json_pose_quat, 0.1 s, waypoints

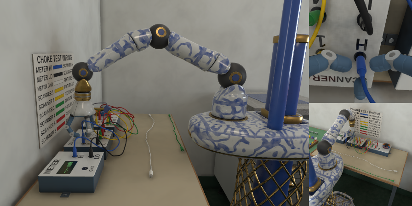R 650 87 881, 2 3 -100, 40 91 3, 25, tips 0 -20 132, 18 11 133, -18 10 132. Base. Camera 410 951 1210, -4 -98 -21, -100 3 3
{"arm": {"position": [0.650, 0.087, 0.881], "rotation": [0.005, 0.206, 0.978, 0.016], "gripper": 0.025, "thumb": [0.000, -0.020, 0.132], "index": [0.018, 0.011, 0.133], "middle": [-0.018, 0.010, 0.132]}, "base": [0.000, 0.000, 0.000]}

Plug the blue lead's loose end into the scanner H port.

{"arm": {"position": [0.649, 0.087, 0.885], "rotation": [0.004, 0.207, 0.978, -0.005], "gripper": 0.015, "thumb": [0.000, -0.016, 0.132], "index": [0.013, 0.007, 0.133], "middle": [-0.014, 0.008, 0.132]}}
